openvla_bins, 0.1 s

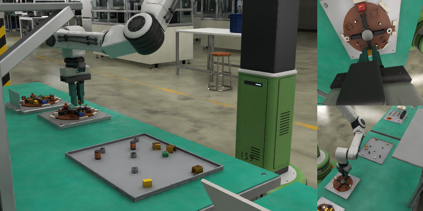R -289 -18 1431, 2 97 25, 80 -17 58, 16. Base. Camera 411, -1 -97 -25

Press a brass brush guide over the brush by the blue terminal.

128 129 128 128 128 128 0 128 128 128
